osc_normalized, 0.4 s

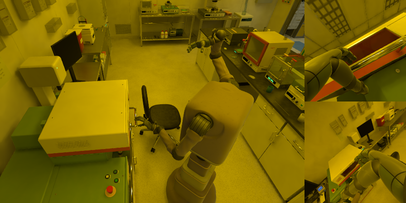R 292 -86 1712, -4 91 -42, 97 -7 -23, 83, tips 17 -11 104, 26 92 107, 7 92 107. L 525 279 1140, 83 51 -22, -13 -21 -97, 76, tips 17 4 106, 26 -87 106, 7 -87 106. Camera -179 980 2215, 47 -60 -65, -78 -63 1

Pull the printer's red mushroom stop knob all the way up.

[-0.002, -0.003, 0.000, 0.000, 0.000, 0.000, -1.00, 0.000, 0.000, 0.000, 0.000, 0.000, 0.000, 0.000, 0.000, 0.000, -0.482, 0.065, 0.148, -0.306, 0.035, 0.275, -0.84, -0.001, 0.007, -0.001, 0.000, 0.000, 0.000, 0.000, 0.000, 0.000]
